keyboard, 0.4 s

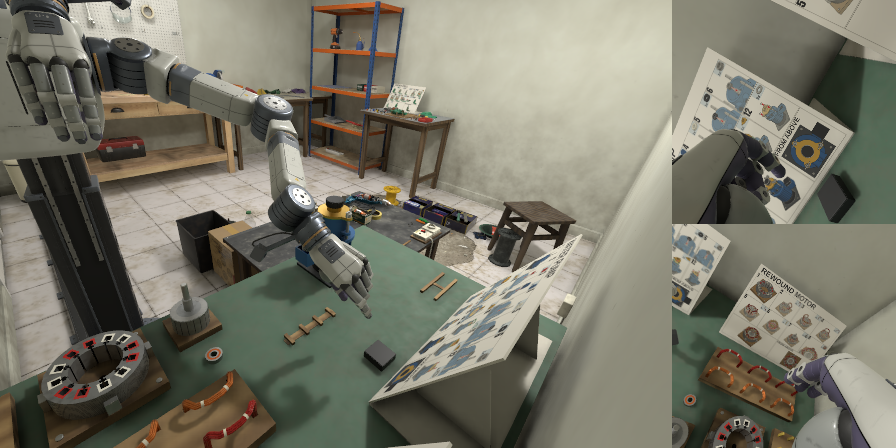R -354 108 463, 1 100 0, 59 0 -81, 96, tips 15 -12 123, 21 106 124, 4 106 125, -13 107 122, -28 104 102. L 62 419 452, 44 90 4, -54 23 81, 41, tips 15 -9 124, 15 -85 125, 6 -44 74, -10 -40 66, -21 -39 59. Base. Camera 537, 3 48 88, 100 -6 0

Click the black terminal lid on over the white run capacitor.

L> d30 f56 s28 i1 q1 l6 x1
